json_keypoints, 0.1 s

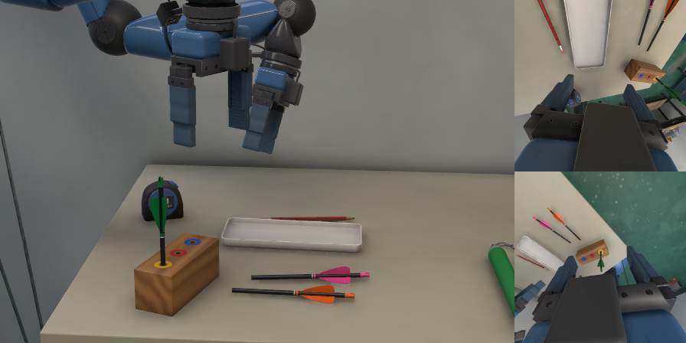R 664 8 284, 0 0 -100, 0 -100 0, 94. L 502 316 164, -4 -36 -93, 40 -86 31, 94. Camera 1335 -779 558, -58 76 -31, 79 61 1
{"right": {"points": [663.9, 7.6, 403.7, 663.9, 64.6, 283.7, 663.9, -49.4, 283.7]}, "left": {"points": [506.2, 358.8, 275.6, 524.6, 266.9, 181.4, 479.2, 365.2, 145.7]}}

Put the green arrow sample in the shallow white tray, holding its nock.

{"right": {"points": [663.8, 7.6, 403.7, 663.8, 64.6, 283.6, 663.8, -49.4, 283.7]}, "left": {"points": [516.3, 343.3, 268.3, 539.1, 244.2, 182.8, 481.5, 333.0, 140.5]}}
